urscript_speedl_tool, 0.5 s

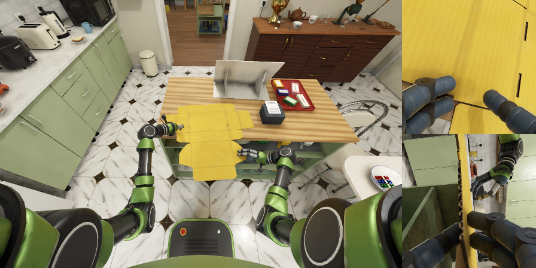R 219 742 390, -97 0 23, 0 -100 0, 0, tips 0 -10 145, 12 6 146, -12 6 146. L -148 716 539, 17 82 55, 91 -34 22, 27, tips 0 22 146, 12 -21 147, -12 -22 147. Base. Head 0 54. Camera 745, 0 81 58, 100 0 0

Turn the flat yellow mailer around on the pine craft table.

speedl(in_tool([0.048, -0.001, 0.075, 0.00, -0.01, 0.00]), a=5) # right
rq_move(255) # right
set_thumb([0.000, 0.006, -0.003]) # right
set_index([0.000, -0.008, -0.004]) # right
set_middle([0.000, -0.007, -0.004]) # right
speedl(in_tool([0.058, -0.032, 0.020, 0.02, 0.03, -0.04]), a=5) # left
rq_move(199) # left
set_thumb([0.000, 0.000, 0.000]) # left
set_index([0.000, 0.000, 0.000]) # left
set_middle([0.000, 0.000, 0.000]) # left
set_base([0.000, 0.000, 0.000])
set_head([0.00, 0.00])
